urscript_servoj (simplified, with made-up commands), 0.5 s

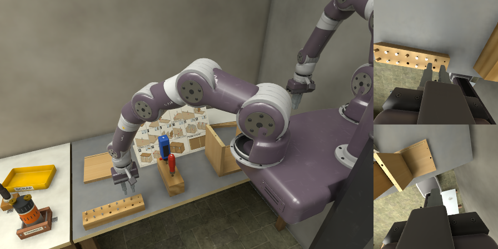R joints 15 12 52 92 0 24 -3, 382 -274 1123, -1 0 -100, -20 -98 0, 0. L joints 43 74 34 43 0 29 -43, 394 502 903, 0 0 -100, 1 -100 0, 20. Torso joints 962. Base. Camera -281 509 1659, 76 -30 -57, -38 -93 -2
right: servoj([0.2594, 0.2086, 0.9045, 1.6102, -0.0061, 0.4218, -0.0508])
right: rq_move(255)
left: servoj([0.7540, 1.2985, 0.5866, 0.7453, -0.0010, 0.5081, -0.7431])
left: rq_move(201)
set_torso([0.962])
set_base([0.000, 0.000, 0.0000])

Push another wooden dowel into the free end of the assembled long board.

right: servoj([0.2596, 0.2080, 0.9050, 1.6109, -0.0060, 0.4207, -0.0512])
left: servoj([0.7462, 1.4894, 0.4952, 0.6208, -0.0012, 0.5339, -0.7353])
set_base([0.000, 0.000, -0.0002])
